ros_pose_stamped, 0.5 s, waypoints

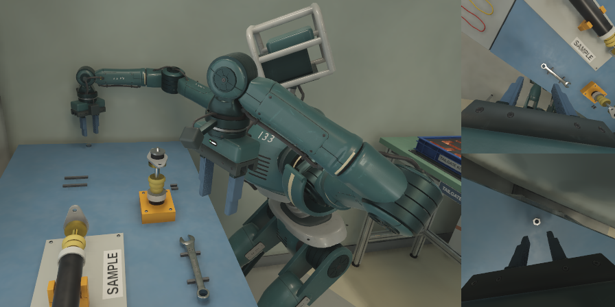R 493 -562 68, -1 1 -100, -89 -45 0, 36. L 360 308 282, 1 -1 -100, 30 -95 1, 57. Base. Camera 589 779 603, -42 -81 -41, -90 42 10
right_pose: {position: {x: 0.4932, y: -0.5618, z: 0.0675}, orientation: {x: -0.852, y: 0.523, z: 0.005, w: 0.001}}
right_gripper: {position: 0.0355}
left_pose: {position: {x: 0.3603, y: 0.3084, z: 0.2819}, orientation: {x: 0.988, y: 0.151, z: 0.005, w: 0.006}}
left_gripper: {position: 0.0573}
base: {forward: 0.0000, left: 0.0000, turn_left: 0.000}

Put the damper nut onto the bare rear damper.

right_pose: {position: {x: 0.5000, y: -0.5714, z: 0.0591}, orientation: {x: -0.852, y: 0.523, z: -0.001, w: 0.001}}
